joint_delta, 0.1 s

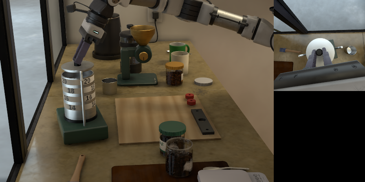R joints 11 106 -83 63 86 -78 -150, 922 267 247, 45 18 -87, 39 -92 1, 21. Torso joints 673. Base. Camera 575 1525 620, 12 -93 -35, -99 -12 -2

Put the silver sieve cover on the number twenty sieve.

R500490500503491506502479
